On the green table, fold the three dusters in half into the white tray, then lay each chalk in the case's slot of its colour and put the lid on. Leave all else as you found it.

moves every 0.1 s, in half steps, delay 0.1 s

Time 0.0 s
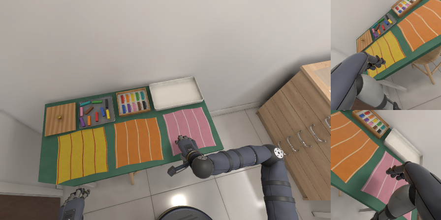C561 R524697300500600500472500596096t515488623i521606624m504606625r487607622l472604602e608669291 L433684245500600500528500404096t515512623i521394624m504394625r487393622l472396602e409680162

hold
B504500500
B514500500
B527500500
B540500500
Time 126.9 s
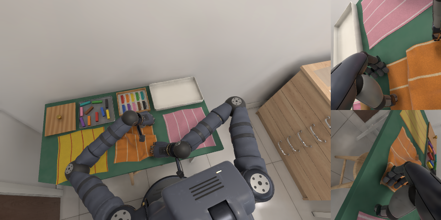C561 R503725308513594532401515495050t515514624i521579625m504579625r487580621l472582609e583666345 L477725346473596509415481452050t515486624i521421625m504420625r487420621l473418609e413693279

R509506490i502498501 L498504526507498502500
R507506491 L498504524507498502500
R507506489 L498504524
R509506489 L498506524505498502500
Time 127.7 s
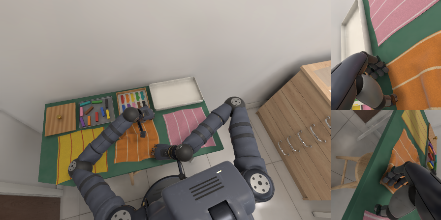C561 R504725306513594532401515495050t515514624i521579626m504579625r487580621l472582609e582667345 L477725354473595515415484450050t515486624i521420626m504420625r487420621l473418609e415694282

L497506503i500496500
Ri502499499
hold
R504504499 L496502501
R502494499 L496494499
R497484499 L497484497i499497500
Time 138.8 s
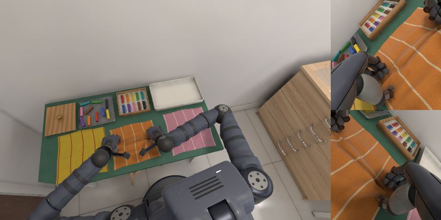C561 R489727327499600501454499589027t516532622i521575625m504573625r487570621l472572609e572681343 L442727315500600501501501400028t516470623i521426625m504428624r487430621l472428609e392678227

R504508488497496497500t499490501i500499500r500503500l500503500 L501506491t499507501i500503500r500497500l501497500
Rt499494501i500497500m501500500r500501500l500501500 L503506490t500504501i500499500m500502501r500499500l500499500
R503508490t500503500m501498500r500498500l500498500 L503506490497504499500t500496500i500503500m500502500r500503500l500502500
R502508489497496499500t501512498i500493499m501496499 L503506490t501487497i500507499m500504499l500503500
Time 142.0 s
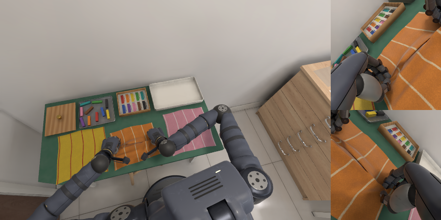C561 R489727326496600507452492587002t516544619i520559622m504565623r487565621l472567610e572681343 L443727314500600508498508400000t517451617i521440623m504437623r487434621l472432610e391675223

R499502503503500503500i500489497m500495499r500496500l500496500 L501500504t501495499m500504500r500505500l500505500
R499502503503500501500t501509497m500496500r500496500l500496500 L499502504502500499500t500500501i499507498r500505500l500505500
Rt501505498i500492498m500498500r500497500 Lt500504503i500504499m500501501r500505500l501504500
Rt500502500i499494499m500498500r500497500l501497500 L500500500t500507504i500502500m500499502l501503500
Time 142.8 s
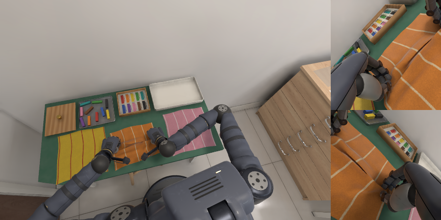C561 R488727326495599509452489587001t516543621i521558624m504560624r487558621l473559610e572681343 L443727315500599511498511401002t515458622i521442625m504440625r487442621l472440610e391675223

Rr500498500l500498500 Lt500517503
Rt500495502 Lt500514502
Rt500494502i500500501m500500501
Lt500513501
hold
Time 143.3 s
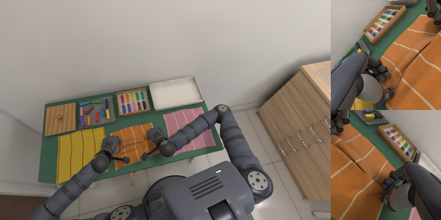C561 R488727326495599510452489587002t516542622i521558625m504561625r487555621l473557610e572681343 L443726316500599511498511401018t515470624i521436625m504437625r487436621l473435610e391675223

Rr500499500l500499500
Rt499494502 Lt499509502
Rr500499500
L501504496t499508502
Rm500499500r500502500l500502500 L499500496
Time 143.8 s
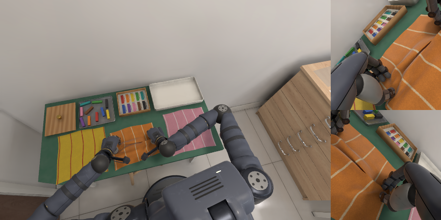C561 R488727326495599510452489587002t516541622i521558626m504560625r487554621l473556610e572681343 L443726316500599511498511401020t515472625i521436625m504437625r487436621l473435610e391675223

R502502499t499493502i500501500r500505500l500505500 L499494498t499507501
Rt499494502i500499500r500503500l500503500 L500486500t499506501i500499500m500499500r500499500l500498500
R500500500t500498501i500497499m500499500r500497500l500497500 L500482500t500501500i500498500m500497500r500498500l500497500
Rt501509497i500491497m500496498 L502482499498500501500t501494499i500499500m500499500r500499500l500498500
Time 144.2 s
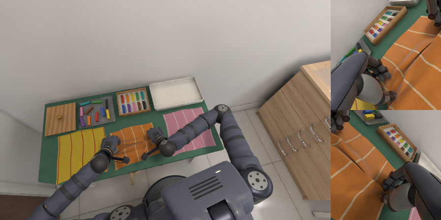C561 R488727326495599509452489587003t515541622i521558626m504559625r487557621l472560610e572681343 L443724315500599511498511401028t514479626i521436625m504436625r487436621l473434610e391674223

R501498497t502519492i500487495m500494497r500496500 L501484497496498499500t501496498i500496500m500496500r500496500l500496500
Rt502519492i499487495m500494498l500498500 L501488497496498499500t500495499i500499500m500499500r500499500l500499500
Rt502517493 L499490498496498501500t500502499i500495500m500495500r500495500l500495500
R500498500t502516493i499488495r500499500 L502492499496498499500t500501500i500499500m500499500r500499500l500499500
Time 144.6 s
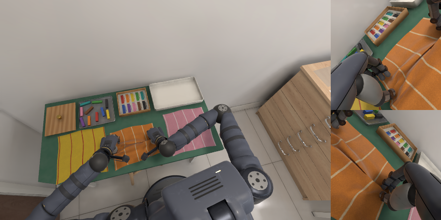C561 R488727326495599509452489587000t516542622i521556625m504558625r487553621l472555610e572680343 L443721315500600508500508400026t515474624i521433625m504433625r487433621l472431610e391674223

R500496500t502514494i500488496l500499500 L502494499494498500500t500505500i500494500m500494500r500494500l500494500
R500494500t501511496i500490497m501496498r500499500 L502494499t500501500i500499500m500499500r500499500l500499499
R500490500t500508497i499491497r500499500 L501496497496500499500t500506500i500494500m500494500r500494500l500494499
R500488500t500506498i499492498m500497499r500499500l500499499 L499498498496498499500t500501500i500499500m500499500r500499500l500499500
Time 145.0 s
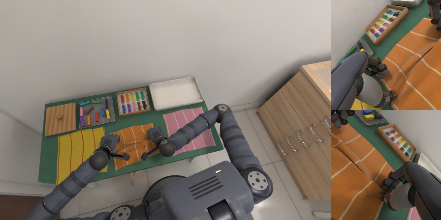C561 R488725326495599509452489587000t516542623i522556626m504557625r487552621l472554610e572680343 L443719314500600505501505400033t515477624i521429625m504429625r487428621l472427609e391675225

R500486500t500504499i499494498m500498500e499486503 L500500500496498501500t500506500i500494500m500494500r500494500l500494500
R500486500t500503499i499495498e499482504 Li500496500m500496500
R500490500t500502500m500499500r500499500l500499500e499488503
Rt500501500i500496499e500500500 L499500498499500498500
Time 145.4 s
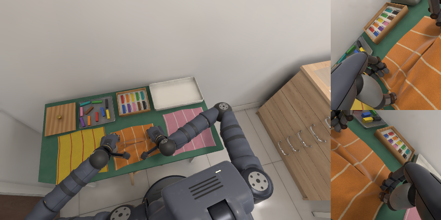C561 R488723326495599509452489587000t516541623i521556626m504557625r487551621l472553609e572677344 L443720314500600502502502400045t515483624i521423625m504423625r487423622l472421609e391676226

Rt499500500i500497499
hold
Rt500499500
Ri500498500
hold
Ri500499500
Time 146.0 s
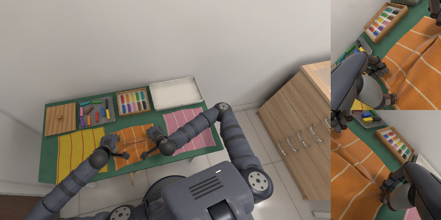C561 R488722326495599509452489587002t515538624i521554625m504556625r487550621l472552609e572677344 L443720314501600502502502400046t515484624i521423625m504422626r487422621l472420609e391675226

hold
hold
R500492500m500501500
R500484500497500499500
R500478500
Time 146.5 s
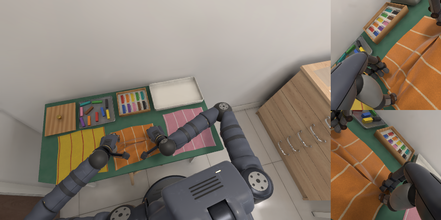C561 R488722326495599509452489587002t515538624i521554626m504556625r487550621l472552609e572677344 L443720314501600502502502400046t515484624i521423625m504422626r487422621l472420609e391675226

R498476501497500497500
R498474501495500498500
R498474501495500498500
R500474500
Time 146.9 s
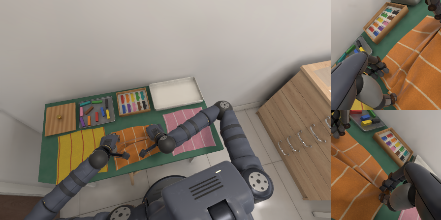C561 R488717326497600506452493587002t515538624i521554626m504557625r487550621l472552609e571674344 L443720314501600502502502400046t515484624i521423625m504422626r487422621l472420609e391675226

R500474500497500499500
R499478498497500497500
R498482501497500497500
R498490501
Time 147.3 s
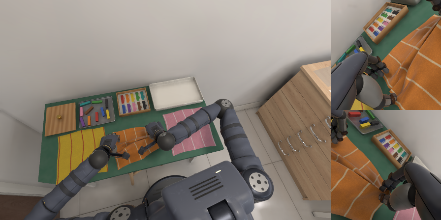C561 R488711326498600504452496587002t515538624i521554626m504557625r487550621l472552609e570671344 L443720314500600502502502400046t515484624i521423625m504422626r487422621l472420609e391675226

hold
hold
hold
hold
R502504499500498500500 L508502497498498501500t500503500i500497500m500497500r500497500l500497500
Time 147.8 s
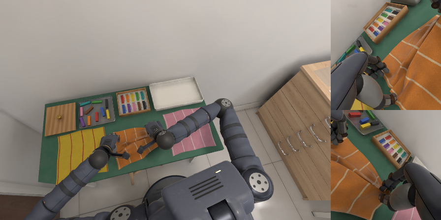C561 R488710326499600503452497587002t515538624i521554626m504557625r487550621l472552609e570670345 L443720314501600502502502400046t515484624i521423625m504422626r487422621l472420609e391675226

R502510499500496500500 L511506494496496501500t500504500l500496500
R501512502 L511512494498496501500t500506500i500495500m500495500r500495500l501497500
R500512500500496500500 L508516493498496501500l500497500
R499512498 L506520494500496500500
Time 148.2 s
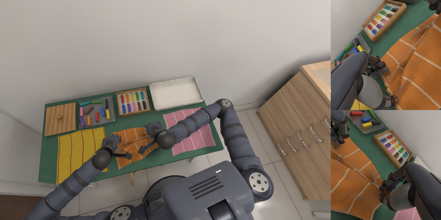C561 R488712326499600503450497586002t515538624i521554626m504557625r487550621l472552609e571671345 L445722313500600500504500400055t515488624i521418625m504418626r487418622l473416609e391677228

R500514500500496500500 L504520494500494500500
R500514500 L501518497
R502510499498498501500 L500518500
R502506499500498500500 L500514500
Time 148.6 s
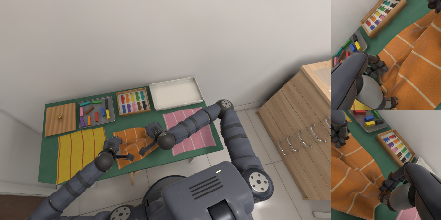C561 R488715326499600503448497585002t515538624i521554626m504557625r487550621l472552609e572672344 L445726312500600500507500400058t514490624i521417625m504417625r487417621l472414609e392679228

R500502500 L500508500
hold
Lt501502500i500497500m501496500r500497500l501499501
Lt501503500i500496500
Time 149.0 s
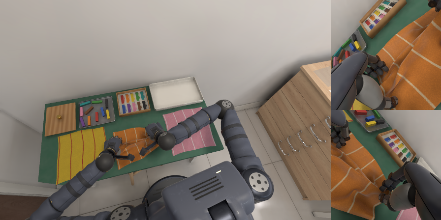C561 R488715326499600503447497585002t515538624i521554626m504557625r487550621l472552609e572672344 L445727312500600500507500400058t514490624i521417625m504417625r487416621l472414609e392679228

Lt501504500i500495500m501494500r500497500l500497500
L499504503t501506500i500493500m500493501r500497500l500497499
Lm500493501
L499504503t501510500i500491500m500491501r500496500l500496498
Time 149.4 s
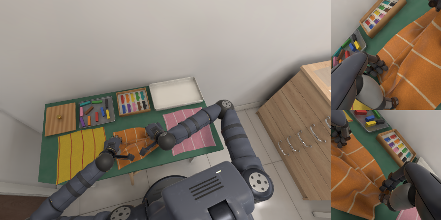C561 R488715326499600503447497585002t515538624i521554626m504557625r487550621l472552609e572672344 L445727312500600500507500400064t515493624i521413625m504414625r487412622l473411609e392679228

L499504504m500490501
L498504505t500509499i500493499m499486500r500495500l499494498
Lt500508499i500498500m499484500r500495500l499494498
L498504505t500507499i500499500m499483499r500495500l499493497
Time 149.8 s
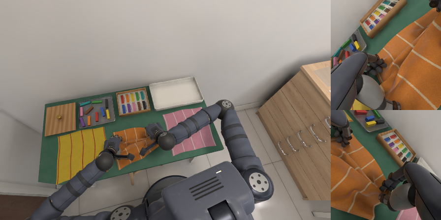C561 R488715326499600503447497585002t515538624i521554626m504557625r487550621l472552609e572672344 L445727312500600500507500400081t516502624i521404625m504409625r487407622l473408608e392680228

Lt500502500i500499500m500485499r501495500l500495498
L498504505i500498500m500487499l500496498
Lt499498501m500491500r500498500
Lm500494500
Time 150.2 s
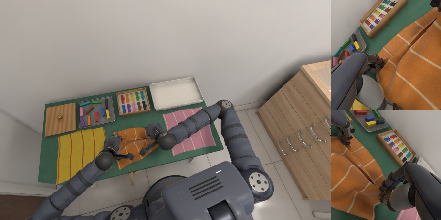C561 R488715326499600503447497585002t515538624i521554626m504557625r487550621l472552609e572672344 L445727313500600500507500400093t516507624i521402625m504396624r488402622l473403606e392680228

Lt499497501m500497500
Lm500499501
Lt499494501i500503501m500500501r500503500l499500500
Lt500489502i500506501m500503501
L497498503497500499500t500484502i500509501m500505501
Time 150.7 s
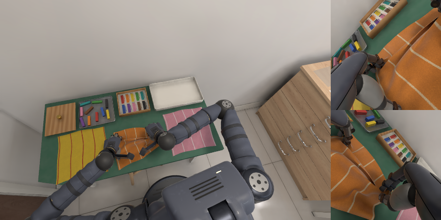C561 R488715326499600503447497585002t515538624i521554626m504557625r487550621l472552609e572672344 L445727313500600500507500400090t515504625i521403626m504395625r487403622l472405607e392680228

L496490501t501480501i500510501m500507501
L496486501t501472499i500514501m500509501r500501500
L496482501498500501500t501475497i500514500m500509500r500503500l500501500
L496484499496500499500t501481495i500513498m500510499r500507500l500504501
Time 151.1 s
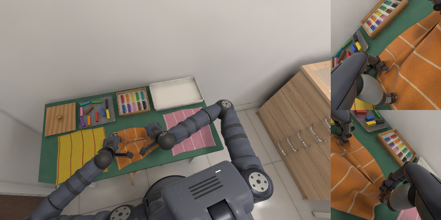C561 R488715326499600503447497585002t515538624i521554626m504557625r487550621l472552609e572672344 L444725313500600499507499400052t516478626i521417627m504404626r487405622l472406607e392679229

L493488498496502499500t499519499i500494498m500508499r500508500l500504501
L490492497494500500500t499529501i500486499m500501499r500502500l500498499
L492496494491500499500t499516501i500496500m500508500r500508500l499502500
L494502496489500500500t500508500i500497500m500501500r500501500l499497499
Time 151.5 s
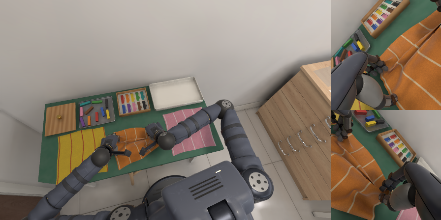C561 R488715326499600503447497585002t515538624i521554626m504557625r487550621l472552609e572672344 L443722313501600495507495400062t515490625i521414625m504412625r487412622l473413610e392678229

L496508499487500500500t500501500i500501500m500502500r500502500l499498499
L499512503485500499500r500499500
L501512504485500499500
L501508504487500500500
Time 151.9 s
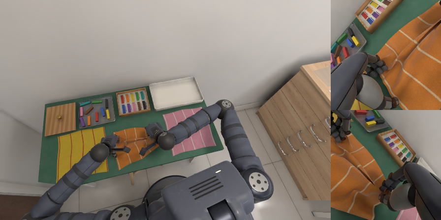C561 R488715326499600503447497585002t515538624i521554626m504557625r487550621l472552609e572672344 L442724312501599484507484401062t515492625i521415625m504415625r487414622l473415610e392680232

L501506502491500499500
Le500498506
hold
L501504496
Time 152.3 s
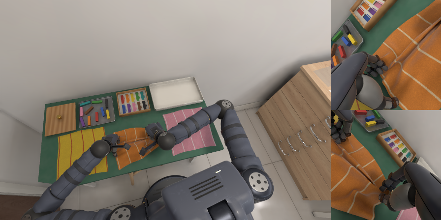C561 R488715326499600503447497585002t515538624i521554626m504557625r487550621l472552609e572672344 L442725313502598480507480402062t515492625i521415625m504415625r487414622l473415610e392681236

L504504492
L504504488m500499501
L505504483
L505504483i501501501
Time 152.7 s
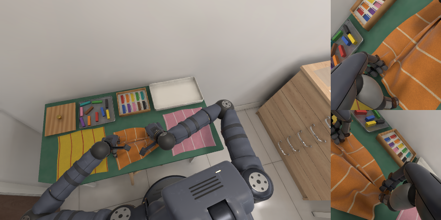C561 R488715326499600503447497585002t515538624i521554626m504557625r487550621l472552609e572672344 L442725311502598480507480402064t515492625i521414625m504412625r487414622l473415610e392681235

L505506483m500503500
L505506483m500504500
L504506482i500502500m500505500
L505506483m500505500
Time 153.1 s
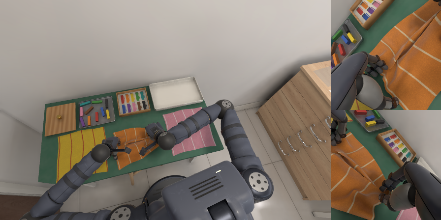C561 R488715326499600503447497585002t515538624i521554626m504557625r487550621l472552609e572672344 L443725309502598481507481402065t515492625i521412626m504413625r487414622l473415610e392679233

L504506486i500506500
L503506490i500507500m500501500
Li500508500m500499500
Li500508500m500498500
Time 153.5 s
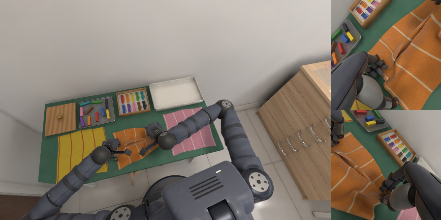C561 R488715326499600503447497585002t515538624i521554626m504557625r487550621l472552609e572672344 L444725307502598481507481402063t515492625i521411625m504417625r487414622l473415610e392679231

Li500508500
hold
L501504496i500506500
Lm500498500
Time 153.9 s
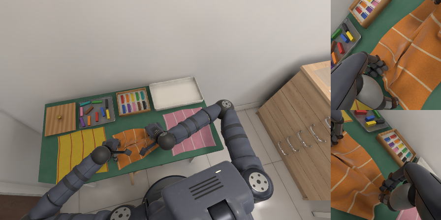C561 R488715326499600503447497585002t515538624i521554626m504557625r487550621l472552609e572672344 L444725307502598480507480402062t515492625i521415625m504416625r487414622l473415610e392679231

hold
hold
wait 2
L501502497503500501500i500503500
L501502497506500500500m500499500r500503500l499498499
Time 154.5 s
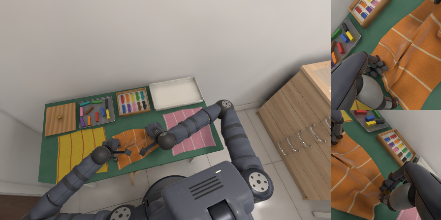C561 R488715326499600503447497585002t515538624i521554626m504557625r487550621l472552609e572672344 L444725307502598480507480402061t515492625i521416625m504415625r487414622l473415610e392679231

L499502498511498500500t500495500m500501500r500507500l499504499
L500502500515496501500t500497500m500503500r500503500l499497499
L501504502516496503500m500501500r500504500l500504498
L501504504516496503500t500494500i500505500m500503500r500504500l500504499
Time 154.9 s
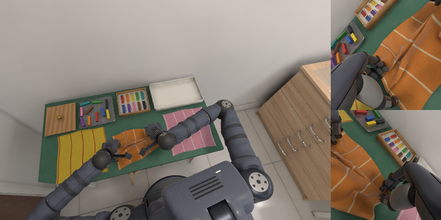C561 R488715326499600503447497585002t515538624i521554626m504557625r487550621l472552609e572672344 L444725307501599490509490401056t515489625i521419625m504417625r487419622l472416610e391677227

L501504504515498501500t499500500i500501500m500501500r500503500l500503499
L501502502511500500500t500496500i500502500m500502500r500503500l500502500
L501502502506500500500i500502500m500503500r500501500l500501500
L499502504t500496500i500505500m500505500r500502500l500503500
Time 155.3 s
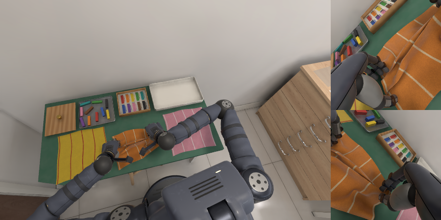C561 R488715326499600503447497585002t515538624i521554626m504557625r487550621l472552609e572672344 L444726308500600499510499401051t515486625i521421625m504418625r487423622l472421609e391675224

L499500504t500496500m500505500r500502500
L499500504t500495500i500504500m500505500r500504500l500503500
L499500504m500505500r500503500
L499500504m500501500r500505500l500505500
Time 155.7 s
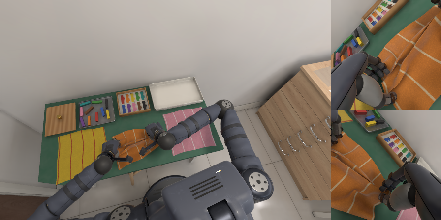C561 R488715326499600503447497585002t515538624i521554626m504557625r487550621l472552609e572672344 L444726309500600500510500401040t515481625i521426625m504425625r487426622l472424609e391676224

L499500504t500493499i500505500m500501500r500505500l500506500
L499500504t500489498i500507499m500502500
L499500504t500489498i500507499m500504500r500503500l500503500
L499500504t501492498i500506499m500504499r500503500l500503500
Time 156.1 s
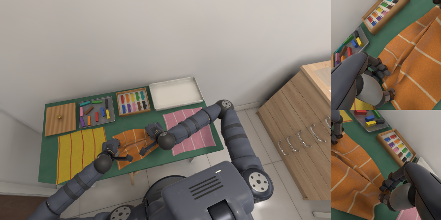C561 R488715326499600503447497585002t515538624i521554626m504557625r487550621l472552609e572672344 L444726310500600500510500401027t515472623i521432625m504427625r488432622l472430609e391676225

L499498504t500494499i500504499m500504499r500504500l500504500
L501498504i500504499m500504499r500504500
L501500504t500497500m500503500l500503500
Lt500498500i500503500m500502500r500502500
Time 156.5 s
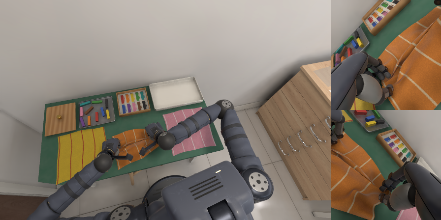C561 R488715326499600503447497585002t515538624i521554626m504557625r487550621l472552609e572672344 L444726311500600500510500401015t516465622i521438624m504432624r488436622l472434609e392677226

Lt500498499m500502500r500502500l500502500
Lt500499500m500502500r500502500l500502500
Lt500502501r500502500l500503500
Li500499501m500500501
L502500499t500505501i500497501m500499501r500499500l500498500
L502502499t499508502i500494501m500498501r500494500l500494500
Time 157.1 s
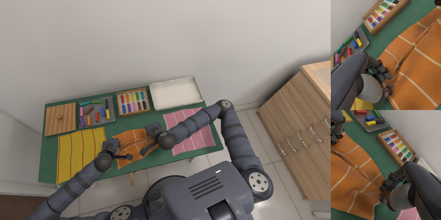C561 R488715326499600503447497585002t515538624i521554626m504557625r487550621l472552609e572672344 L444726311500600500510500401012t516465623i521440624m504435624r488439622l472438609e392677226

L502506499t499509501i500493500m500497500r500492500l501492500
L500506500i500495500
L500504500
L500504500t500507501i500494501m500494501r500496500l500496500
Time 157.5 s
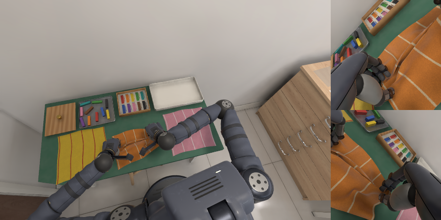C561 R488715326499600503447497585002t515538624i521554626m504557625r487550621l472552609e572672344 L444727311500600500510500401023t515472624i521434625m504433624r488432622l473430609e392678226

L501504502t500508501i500493501m500493501
Lt501508501i500493501m500493501
Lt501507501i500494501
Lt501510501i500491501m500493501r500497500l500496500
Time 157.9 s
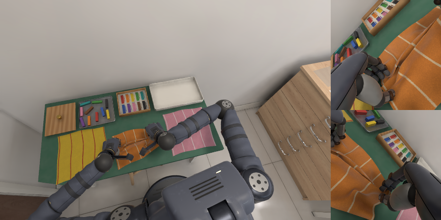C561 R488715326499600503447497585002t515538624i521554626m504557625r487550621l472552609e572672344 L444727311500600500510500401031t514476624i521430625m504429625r487428622l473427609e392678227

Li500491501m500493502
Lt501509500i500491500m500494501
Lt501507500i500494500m500495501
Lt501507500i500493500m500492501r500497500l500497500
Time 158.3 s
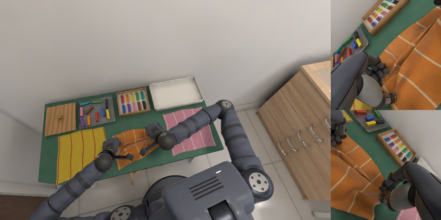C561 R488715326499600503447497585002t515538624i521554626m504557625r487550621l472552609e572672344 L444727311500600500510500401043t515483625i521424626m504425625r487425622l473423609e392678227

L499506503i500494500
Lt500508500i500492500m500489501r500494500l500495500
Li500493500m500489501r500496500
L499506503t500509499i500493499m500486500r500494500l500496500
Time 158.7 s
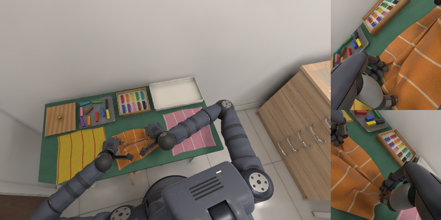C561 R488715326499600503447497585002t515538624i521554626m504557625r487550621l472552609e572672344 L444727312500600500510500401053t516488624i521418625m504422625r487422622l472420609e392678227

Lm500487500l500496500
L499504503i500497500
Lt500498501i500502501m500496501r500503500l500502500
Lt500483500i500510501m500504501l500504500
